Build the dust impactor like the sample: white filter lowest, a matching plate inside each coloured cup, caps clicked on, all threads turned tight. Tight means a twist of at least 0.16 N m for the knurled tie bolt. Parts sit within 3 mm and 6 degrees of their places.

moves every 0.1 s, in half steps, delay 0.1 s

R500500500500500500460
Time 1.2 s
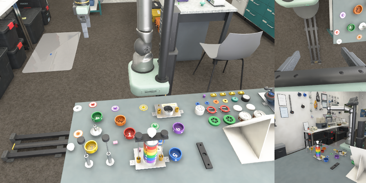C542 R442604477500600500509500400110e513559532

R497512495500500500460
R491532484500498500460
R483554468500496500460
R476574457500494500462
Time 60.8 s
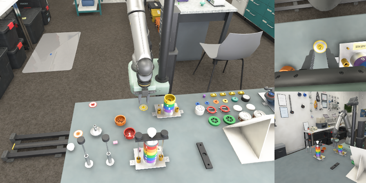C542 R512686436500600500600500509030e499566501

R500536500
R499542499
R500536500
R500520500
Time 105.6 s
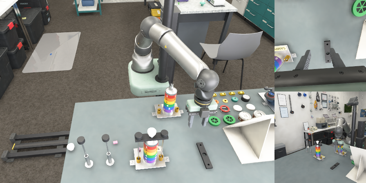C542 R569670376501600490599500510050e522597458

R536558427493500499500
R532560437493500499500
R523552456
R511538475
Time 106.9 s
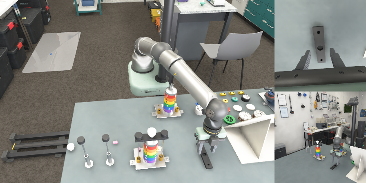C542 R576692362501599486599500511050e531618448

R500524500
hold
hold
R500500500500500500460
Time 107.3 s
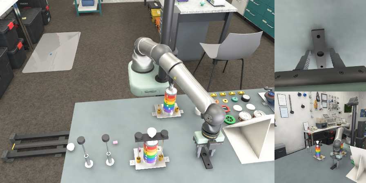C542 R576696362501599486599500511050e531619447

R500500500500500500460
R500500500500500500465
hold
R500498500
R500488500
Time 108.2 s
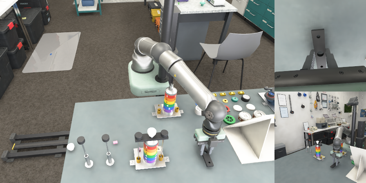C542 R576688363501599486599500511027e530614449

R481432539e465436527
R482448535500494500500e466450523
R487470523501486501500e477468517
R490478520503476500500e478476513
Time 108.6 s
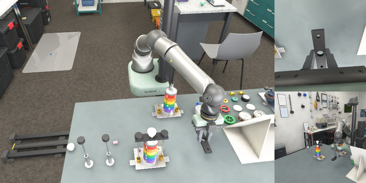C542 R572676370502599486599500514027e523602455

R488478522501468499500
R486476525500464500500
R485472529500464500500
R482470535500464500500
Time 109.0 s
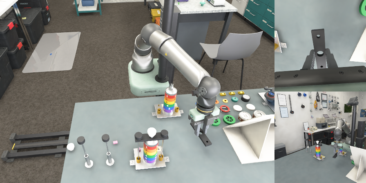C542 R569670375505599487592500538027e517596459

R480468541500464500500
R477464547500464500500
R474460550501464501500
R473460551501464501500
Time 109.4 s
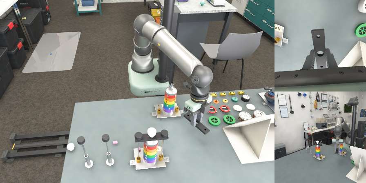C542 R564663385509599488578500563027e508587466

R473462551501464499500
R473460551501464499500
R474460550501464501500
R476462551501464501500
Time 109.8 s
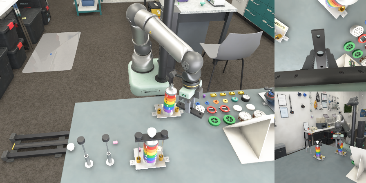C542 R558654396512599492557500582027e501579476

R476462551500464500500
R473462551500464500500
R474462550503464500500
R477468541503464500500e475488531
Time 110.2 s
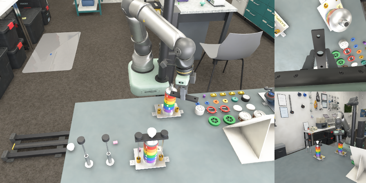C542 R553645408513599495532501595027e495573487

R482474535500464500500e477492525
R485480529500464500500
R489486525500464500500
R491490519500470500500
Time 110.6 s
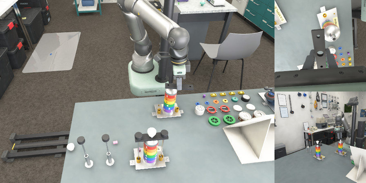C542 R549640415514599499504500600027e491572492

R490492518500478500500
R485494529501488501500
R480498541
R483512533500500500500
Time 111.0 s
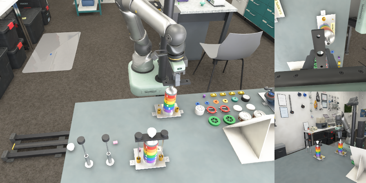C542 R546638421513599501490500599027e489569498

R490526518
R496520507
hold
hold
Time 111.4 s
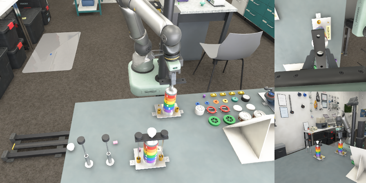C542 R544642425514599501490500599027e489569500

hold
R499514499
R499528499
R501532499
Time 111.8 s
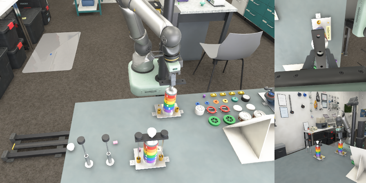C542 R544645425514599502490500600027e488569499

R501532501
R500530500
R500526500
R500516500
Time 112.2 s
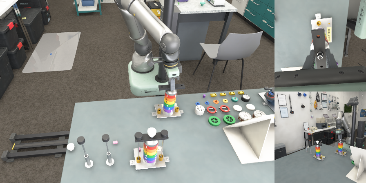C542 R544652425514599502490500600027e488570497

hold
hold
R500502500500500500515
hold
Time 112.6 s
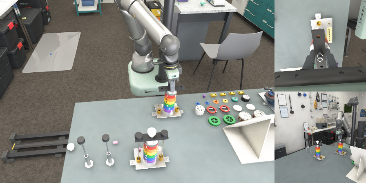C542 R544652425514599501490500600042e487570497

hold
hold
R500490500
R500476500
R500466500
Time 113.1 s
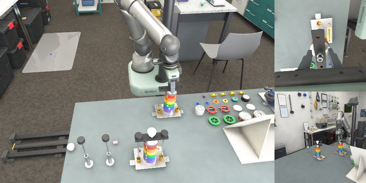C542 R544651425514599501490500600042e488570498

R500460500
R493460493
R480466480
R473478473501502499505
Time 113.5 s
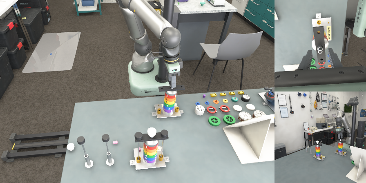C542 R543642424514599501490500600042e488569499

R476490476500506497500
R476496476500514497500
R473500473500524494500
R463500464500530492500
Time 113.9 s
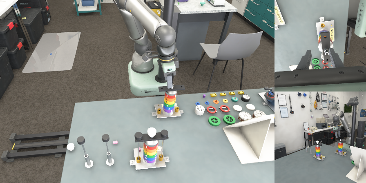C542 R537640418516599500498500600047e486571498

R448500450500530492500
R439504437498532490500
R436504434498534490500
R433502434497534492500
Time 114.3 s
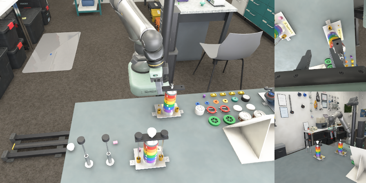C542 R525640406523597495523500597047e480575493

R431504433497534492500
R431504433495534490500
R433504431494534492500
R434502433495534493500
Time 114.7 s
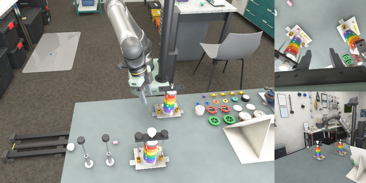C542 R509641391527595486548500588047e475580487

R434502433494534492500
R431504433493534493500
R433504434493534493500
R434502433493534493500
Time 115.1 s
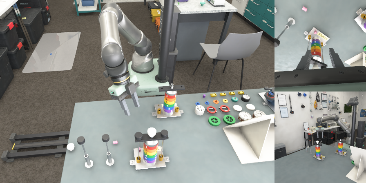C542 R494642376527593475569500572047e472587480

R433502434491532495500
R442504442493530496500
R454502456493528496500
R470502468493524496500
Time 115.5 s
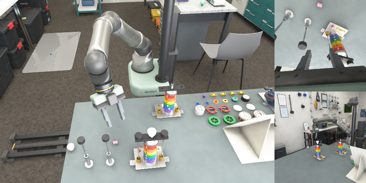C542 R481643363524590464584499554047e471593474

R476502476494520497500
R478506477497512500500
R478512477
R482512481
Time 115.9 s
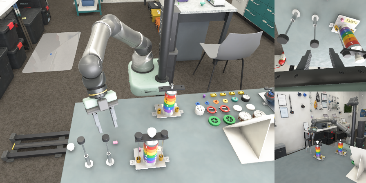C542 R475643357520588458590500543047e471596471

hold
R499500499
hold
hold
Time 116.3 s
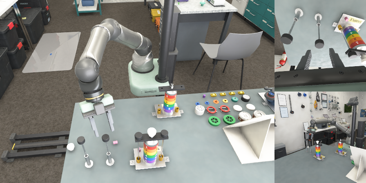C542 R473645355520589458590500543047e471598470

R500518500499502499500
R499534499
R497538500e485510502
R499534499
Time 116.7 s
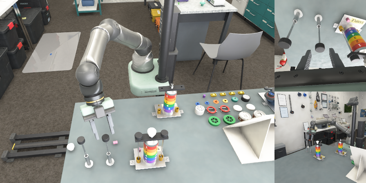C542 R473651355520588457591500542047e469599470

R500520500
hold
hold
hold
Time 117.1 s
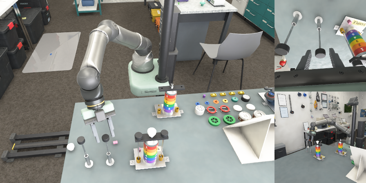C542 R473653355520588457591500542047e468599470

R500500500500500500460
R500500500500500500460
R500500500500500500461
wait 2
Re490508499
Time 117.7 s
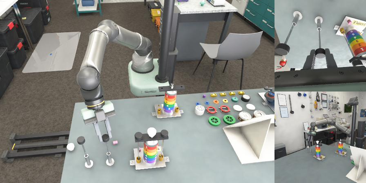C542 R473653355520588457591500542025e468599470

Re479516500
Re476520500
Re477520498
R500494500
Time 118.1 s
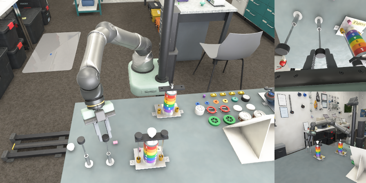C542 R473653355520588457591500542025e463603470

R500478500e497504497
R500458500
R499442499
R501432499
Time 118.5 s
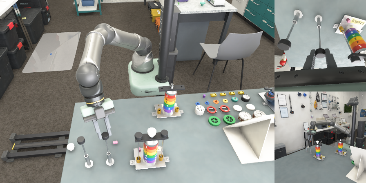C542 R472647355520588457591500542025e465603470

R501438501
R506446505
R516446515
R534444528
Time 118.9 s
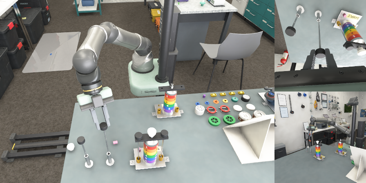C542 R474633356520588457591500542025e469599470

R556448548
R571456561
R576464568e506438568
R579468568
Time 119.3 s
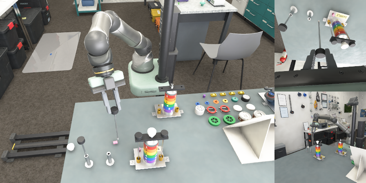C542 R487622367520588457591500542025e471586483

R579468568
R580468569
R577470569
R579470568
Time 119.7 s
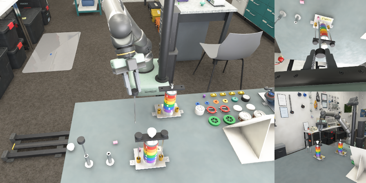C542 R505615382520588457591500542025e478574498

R579470568
R579468568e543466557
R579468568
R579468568
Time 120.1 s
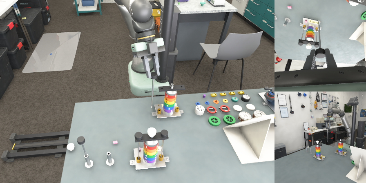C542 R522608398520588457591500542025e488565511

R580468569
R579472568e547480556
R579474568e512492540
R574482567e474502520
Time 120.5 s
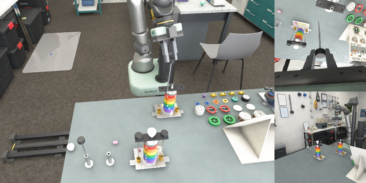C542 R541602413520588457591500542025e498561524

R573496565e452510500
R559512551e457510491
R536528529500498500500
R516530515
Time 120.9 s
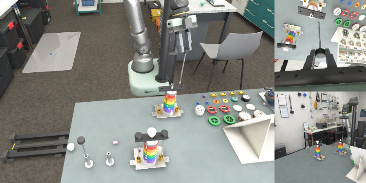C542 R555603425520588457591500542025e490562523

hold
R500502500
hold
hold
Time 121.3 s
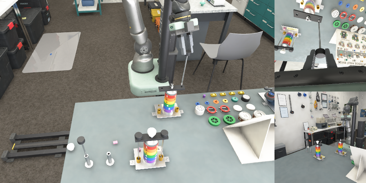C542 R556606426520588457590500543025e490563524

R500512500
R499522501
R499526501
R500530500
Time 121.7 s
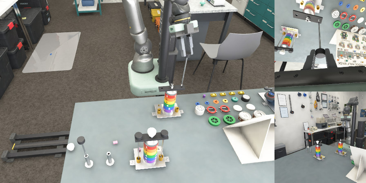C542 R556609426520588457590500543025e489563524

R500544497
R500564500
R499584501
R500598500
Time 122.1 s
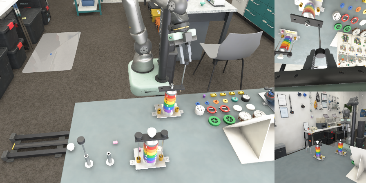C542 R556621426520588457590500543025e490563523

R501596501
R501588501
R499566501
R499544499
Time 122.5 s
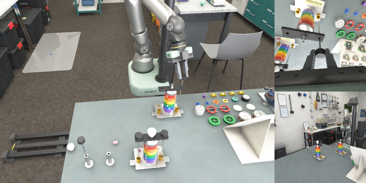C542 R556642426520588457590500543025e496561522

R500530500
R500526500
R500514500
hold
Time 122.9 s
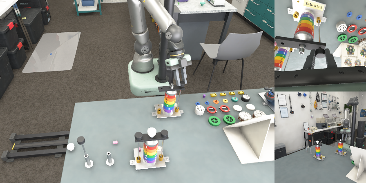C542 R556648426520588457590500543025e499561521

hold
R500500500500500500511
hold
hold
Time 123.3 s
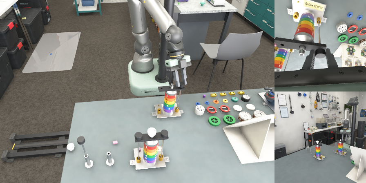C542 R556648426520588457591500542036e499561521

hold
R500488500
R500466500
R490456493
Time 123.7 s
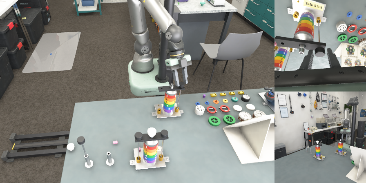C542 R556645426520588457590500543036e497561522

R475462483
R451476467500502500511
R429488450500508500500
R416496441499510499500
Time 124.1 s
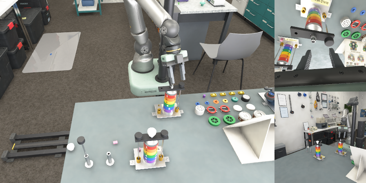C542 R545639419519588457592500540047e492563520

R413500438499510499500
R412500440497510500500
R413502438497508500500
R410500438497508500500
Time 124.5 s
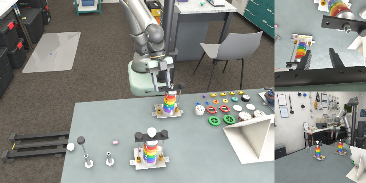C542 R526639405517587454594500534047e485566514

R412500437499508499500
R415500439497508500500
R412502440497510500500
R412500440499510501500
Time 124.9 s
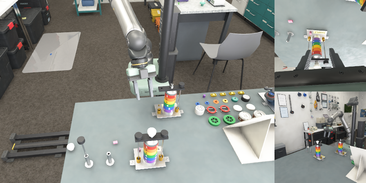C542 R506639392514587452596500527047e476571506

R413500438499508501500e458536457
R413502438497508500500
R410502438497510500500
R413500438497510500500
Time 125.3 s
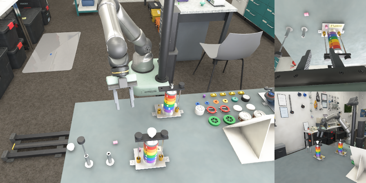C542 R486639378511586450598500521047e467580496

R415500439497508500500
R413500438497508500500
R413500438497510500500
R415504439497510500500
